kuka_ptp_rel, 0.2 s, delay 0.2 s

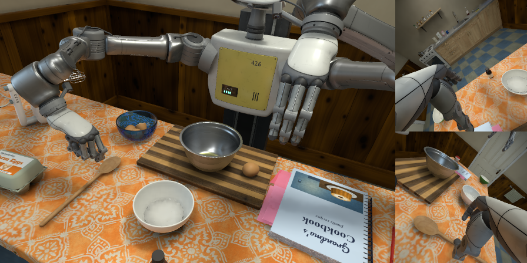R joints 78 66 -65 85 127 -73 -57, 668 -268 94, -1 2 -100, 0 100 2, 31, tips 14 16 125, 16 81 124, 7 47 80, -11 44 71. L joints 95 67 -52 113 82 -97 66, 627 205 340, 0 0 -100, -100 0 0, 104, tips 9 10 133, 25 -112 135, 6 -113 135, -11 -113 131. Torso joints 580. Camera 1087 225 579, -77 -32 -55, -42 91 6

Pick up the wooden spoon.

R: PTP_REL {A1 -1.52, A2 -1.13, A3 -0.03, A4 -1.01, A5 -0.92, A6 0.82, A7 -1.14}
R: GRIP(16.8)
R: SET_thumb({thumb_x 0.4, thumb_y 1.3, thumb_z 0.1})
R: SET_index({index_x 0.9, index_y -2.7, index_z 0.2})
